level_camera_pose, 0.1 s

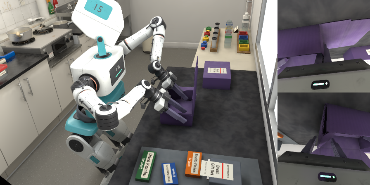R 164 780 1066, 75 66 -7, 17 -9 98, 64. L 209 812 1285, 66 73 -17, 25 0 97, 3. Base. Camera 832, -4 51 86, 100 8 0
R541695516575566493517491598064 L552703571566573483525500597003 B500500500

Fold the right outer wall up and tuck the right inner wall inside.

R543698514577562482524498597039 L553707572565574484524500597004
